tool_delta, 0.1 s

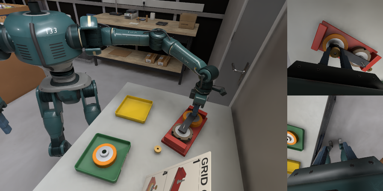R -436 377 283, -1 100 -1, -97 -1 -25, 51. L 274 492 520, 0 100 0, -40 0 -92, 30. Base. Camera 583, 3 61 79, 100 -4 0

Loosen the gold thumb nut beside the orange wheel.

R500500500 L500500500501500445470 B500500500
